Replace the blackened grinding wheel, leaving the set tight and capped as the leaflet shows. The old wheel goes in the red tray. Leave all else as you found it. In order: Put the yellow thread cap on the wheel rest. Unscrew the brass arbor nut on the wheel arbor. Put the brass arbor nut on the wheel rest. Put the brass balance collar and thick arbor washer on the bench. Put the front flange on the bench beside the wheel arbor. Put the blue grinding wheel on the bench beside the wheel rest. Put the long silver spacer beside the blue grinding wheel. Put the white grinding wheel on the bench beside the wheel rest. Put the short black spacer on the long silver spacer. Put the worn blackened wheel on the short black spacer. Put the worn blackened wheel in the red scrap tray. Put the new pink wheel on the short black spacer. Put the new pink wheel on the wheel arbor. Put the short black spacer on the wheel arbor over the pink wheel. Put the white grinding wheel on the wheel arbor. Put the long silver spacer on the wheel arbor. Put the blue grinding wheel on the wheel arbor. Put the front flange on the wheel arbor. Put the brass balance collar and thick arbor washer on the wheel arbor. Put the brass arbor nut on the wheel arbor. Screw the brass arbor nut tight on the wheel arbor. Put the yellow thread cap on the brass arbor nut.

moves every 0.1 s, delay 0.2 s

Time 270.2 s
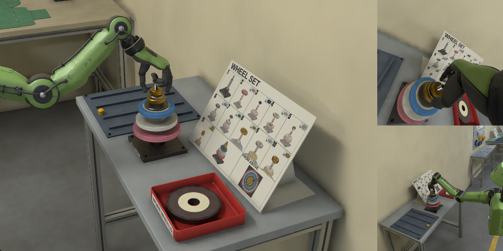C530 R479680616501599489600500507035t515513624i515581626m506544574r490540566e399671590

R498501503490486497500
R499500502493490498500
R500500501496495499500
hold
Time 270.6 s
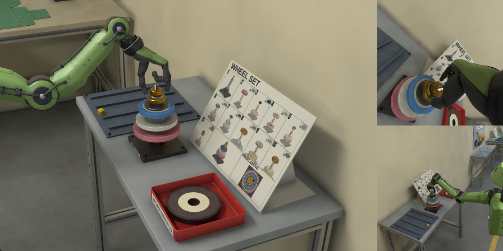C530 R479680617509596474595500531035t515513624i515581626m506544574r490540566e398672591

R499500500500500500500
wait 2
Rt500504500i500496500
Rt500512500i500488500
Ri500488500
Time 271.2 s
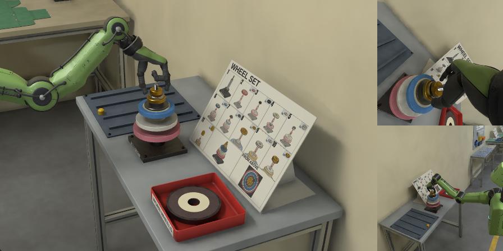C530 R479680617511595471594500535035t515513624i515581626m506544574r490540566e398673591

Rt500511500i500487500
Rt500503500i500497499
Rt501515496i502481494m500500499r500500499
R500500500t504532488i506465485m500500497r500500497
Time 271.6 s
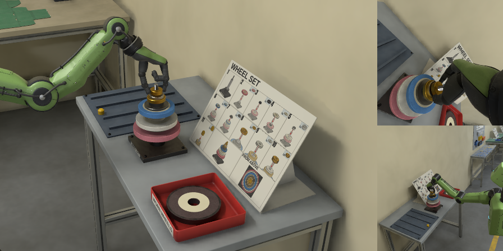C530 R479680617511595471594500535021t515522625i515571626m507544574r490540566e398673591

Rt505544480i508455477
Rm500500497r500500497
Rt507545479i509456477m500500497r500500497
Rm500500497
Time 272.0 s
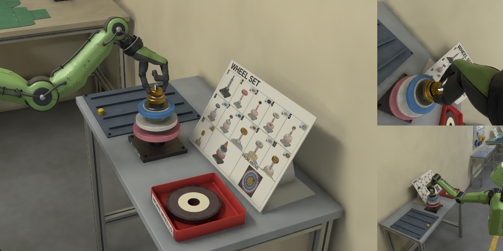C530 R479680617511595471594500535018t514523624i515569625m507544572r490540563e398673591

R500499500503504501500m500500497r500500497
R501499499506508502500
R501499498509513503500m500500497r500501497
R501499497511517503500
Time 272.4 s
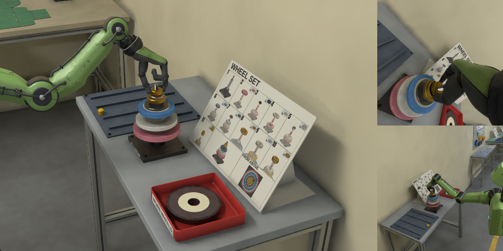C530 R479680617510596472594500534018t513524624i515569625m507544568r490540560e398673591

R501499497513519502500m500500497r500501498
R500499497513520501500
R500499497513520500500
R500499496512520500500t514543479m500501498r500501499
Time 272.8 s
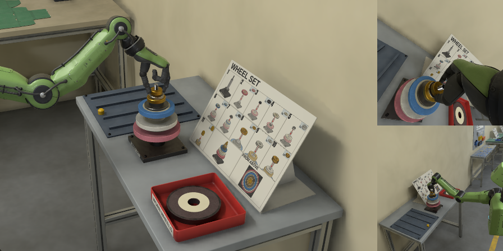C530 R479680617502599485599500513017t510524624i515569625m507544565r490541557e399671591

R499499496512520499500t517543479i508457478
R499499496512519499500
R499499497510516498500t520543480r500501500
R499500497507512498500
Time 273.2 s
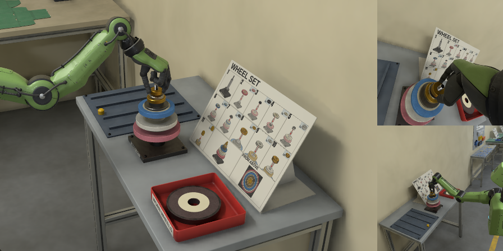C530 R479680616501600503599499486016t504526623i516568625m507545563r490542556e399671589

R498500497504507499500t522543479
hold
R499500498
Rt523543479
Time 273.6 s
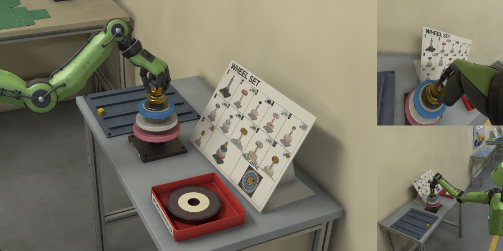C530 R479680617505599513595500470016t504526623i517568625m507545562r490543556e399673588

hold
hold
Rt512524493i502476492
Rt498500500i500499500
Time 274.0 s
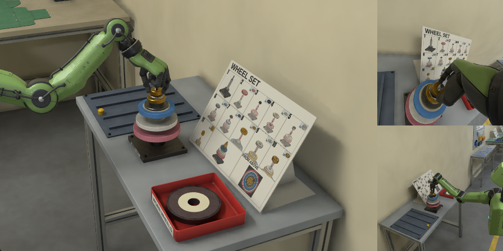C530 R479680616504599513595500470017t507525623i517569625m507545562r490543556e399673588

Rt498499500i500502500
Rt499498499i500503500
Rt500498499i500503500
Rt503491500i500508500m500499503r500499502
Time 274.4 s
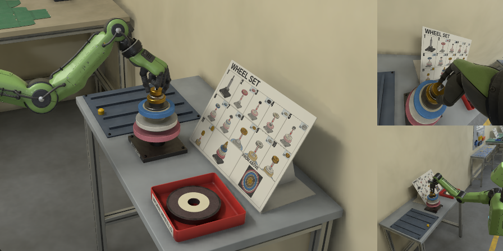C530 R479680617505599513595500469020t505523623i516570625m507545562r490543556e399673588

Rt506489501i499512500m500499507r500498506
Rt507492501i499508500m500498507r500497507
Rt506497501i499501500m500499507r500498506
Rt504500501m500500505r500499504
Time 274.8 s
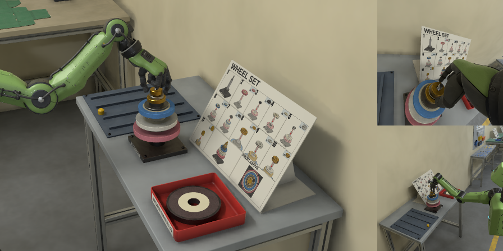C530 R479680616505599513595500469031t508516623i516579625m507544565r490542558e399673587

R500495500r500500503
R500485500500499500500m499501502
R500474501500497500500
R499466501500495500500m500500501
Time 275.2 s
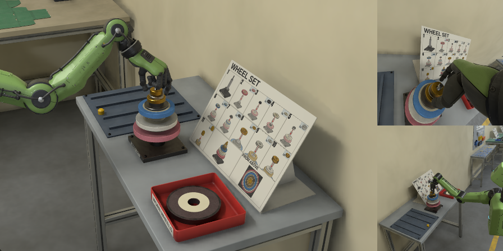C530 R479680616504599513595500469034t514513624i515580625m507543573r490540565e399673587

R494473512498491500500
R486493529496485500500
R478515542494482500500
R474528546494481500500
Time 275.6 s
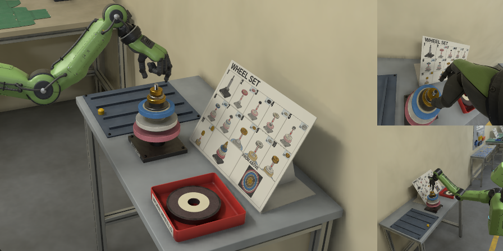C530 R478668617504599513597500476034t515513624i515580625m506543574r490540566e401666590

R471532544495482500500
R469533542496482500500
R466533541496482500500
R463533540497482500500
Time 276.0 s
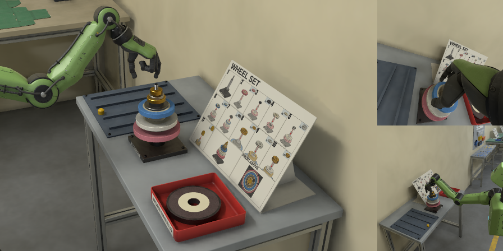C530 R468677635501600505600499502034t515513624i515580625m506543574r490540566e395675598

R461532538498482500500
R459531536498482500500
R457530533499483501500
R454529531499483501500
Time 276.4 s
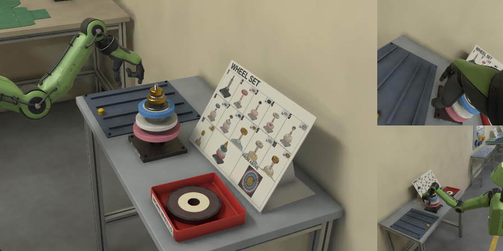C530 R453691650501600501596499527034t515513624i515580625m506543574r490540566e386688604

R454529528500484501500
R458529524501486501500
R468529517501489501500
R482525510
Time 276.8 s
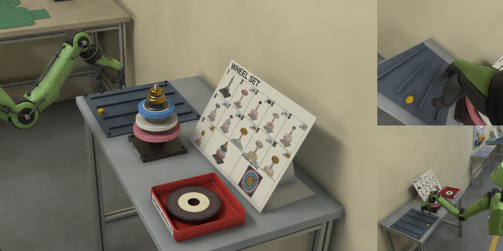C530 R435703663501600499587500550034t515513624i515580625m506543574r490540566e373699609

R493517504500498500500
R498509501
R499502501500500500500
hold
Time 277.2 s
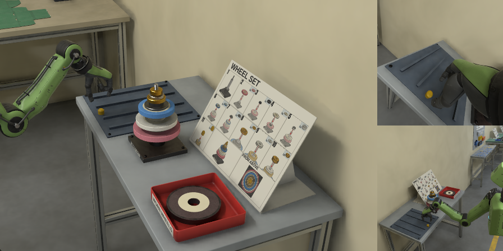C530 R427713667500600500581500559034t515513624i515580625m506543574r490540566e365706609

hold
R500509500t501505500i500495500
R499518501500499500500
R499525500t500505500
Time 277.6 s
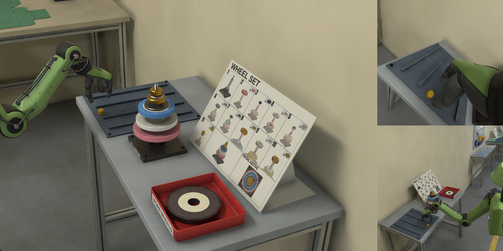C530 R426714668500600500581500559034t515513624i515580625m506543574r490540566e365706609

R500524500t501510499i501490499m500500499r500500499
R500521500t500501500i499500500m499500500r500500501
R500515500i500502500
R499509500m500500501r500500501
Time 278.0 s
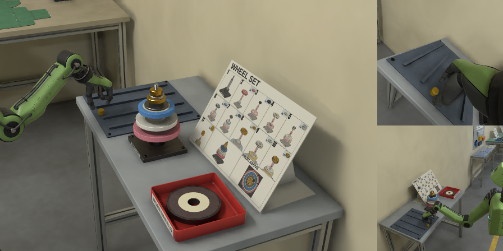C530 R426723668500600500580500559024t515519624i515573625m506543574r490540566e362709606

hold
hold
hold
Rt500506500i500496500
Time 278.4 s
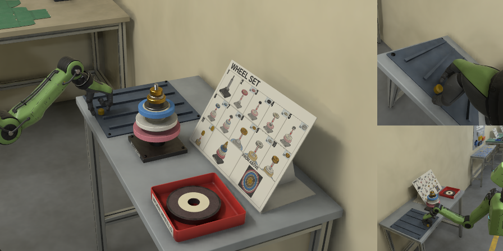C530 R426727668500600500580500559026t515518625i515575625m506543575r490540567e360710605

hold
Rt500506500i500496500
Rt500505500i500496500
Rt500505500i500496500
Rt500504500i500496500
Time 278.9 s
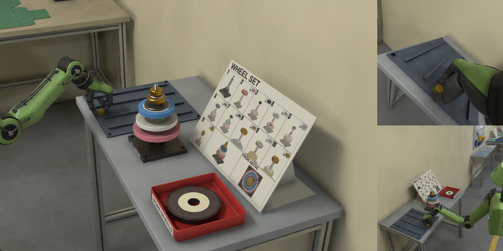C530 R426727668500600500580500559018t515524625i516571625m506543575r490540567e360710605

Rt499505500i499496500
Ri499496500
Rt500504500i500495500
Rt500505500i500495500
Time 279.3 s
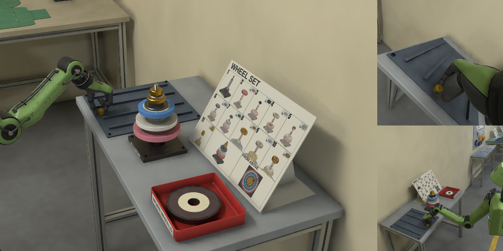C530 R426727668500600500580500559010t515530625i515567625m506543575r490540567e360710605

Rt501504499i501497499m500500499r500500499
Rt501508498i501493498m500500497r500500497
Rt501512496i502489496
Rt501511496m500500497r500500497
R500497500t501512496i502488496m500500497r500500497
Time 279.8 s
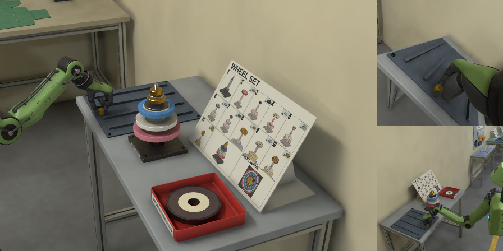C530 R426727668500600500580500559007t515532625i515565625m506543574r490540565e360710605

R500492500i501488497m500500497r500500497
R500484500m500500497r500500497
R500475500t501508498i501492498m500500497r500500497
R501467500t500505499i501495499m500500497
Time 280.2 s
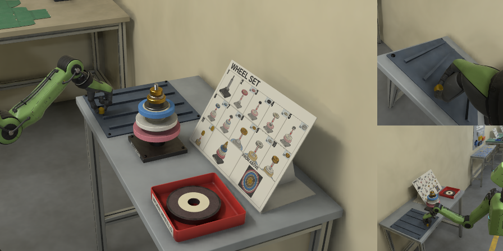C530 R426726668500600500580500559006t515533624i516564625m506544570r490540561e361709606

R501462500500501500500r500501499
R505458495500503500500m500501499r500502500
R513452488500507500500r500501500
R523453478500512500500
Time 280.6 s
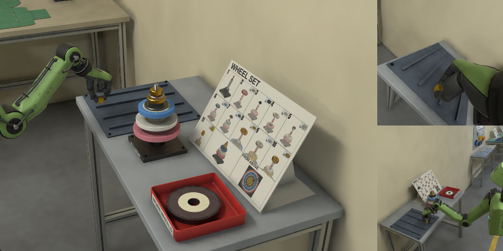C530 R426713668500600500581500559007t515532624i515564625m507544566r490541559e365706609

R531461470500516501500
R537468464499518501500
R539471462500519500500
R540472462500518500500
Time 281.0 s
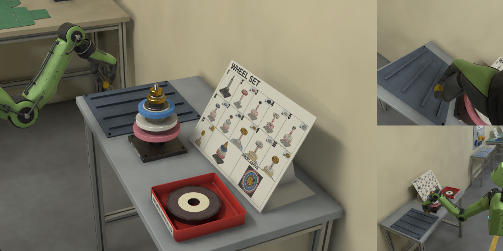C530 R434695660500600500589500546008t515532624i515565625m507544566r490542559e376696609

R540472461500517500500
R540471461500516500500
R539472461500514499500
R539472461500512499500t501506498i500494498m500500501r500500501
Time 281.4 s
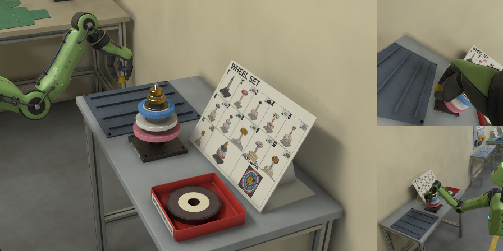C530 R451683644500600500598500521008t515532624i515565625m507544566r490542559e388685602

R539472461499510500500t501507498i500493498
R538473462500508500500r500501500
R536477464500506499500t501508498i501491498m500500499r500501498
R528490471500505499500t501510498i501490498m500500498
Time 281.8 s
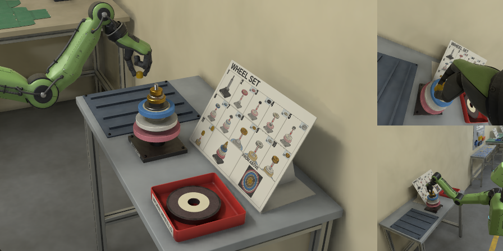C530 R467671629499600500600501503007t515532624i515565625m507544566r490542559e397672596

R516505483500504499500t501511497i501489497m500500497r500500498
R506513494500503499500t501512497i502488497
Rt501508498i501492498m500501498r500501499
Rt501505499i501495499m499500500r499500500
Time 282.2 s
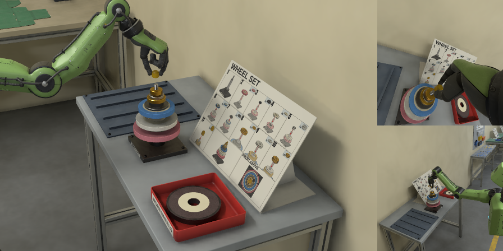C530 R479667617499600500600501495007t515533624i515564626m507544565r490543557e402662592

R499500499m500500502r500500501
Rm500499503r500499502
hold
hold
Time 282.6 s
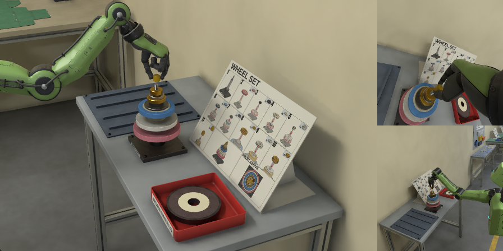C530 R479669616500600500600500494008t515532625i515564626m506545564r490543557e401664591

R499503502500501499500
R498505502501502499500
R498508502501502499500
R499508502501502500500
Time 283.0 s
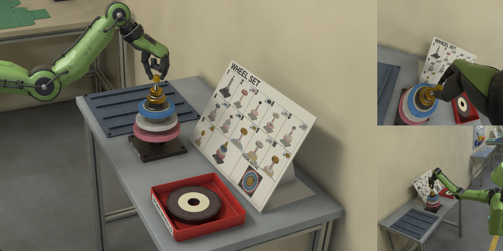C530 R479669616501600500600499493007t515532625i515565626m507544566r490542558e401665591

R499508501
R500506500500501500500
R500504500
hold
